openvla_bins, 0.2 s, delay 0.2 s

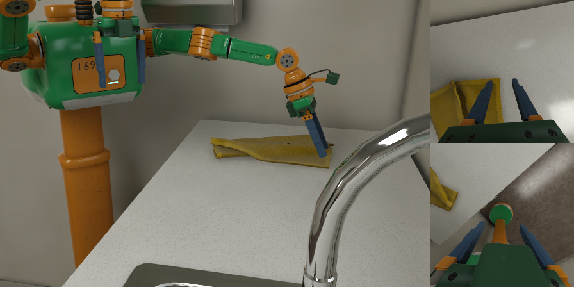R -208 -142 970, 0 94 35, -84 19 -51, 80. L 258 11 1038, 40 89 20, -30 33 -90, 44. Camera 1341, 0 -94 -35

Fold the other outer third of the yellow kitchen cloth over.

128 128 128 128 128 128 255 128 128 128 128 128 128 139
